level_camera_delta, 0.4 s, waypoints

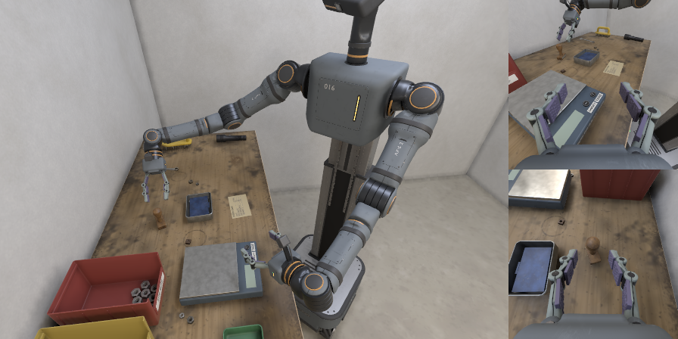R -383 669 751, 12 65 -75, -99 0 -16, 56. L -5 642 508, -57 24 79, 80 -3 59, 90. Camera 766, -2 59 80, 100 3 0

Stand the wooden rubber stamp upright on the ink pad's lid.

R504533463500501501497 L500500500500500500500
